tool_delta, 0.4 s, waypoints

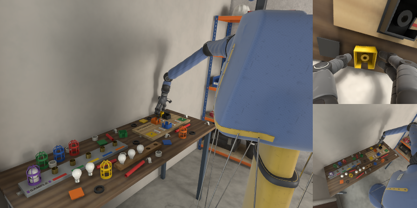R 73 713 1862, -15 98 9, -48 1 -88, 75, tips 0 -50 177, 15 48 178, -15 48 178. Base. Camera 744, 2 32 95, 100 -5 0

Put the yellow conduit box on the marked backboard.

R500500500500500500477t500512500i500488500m500488500 B500500500
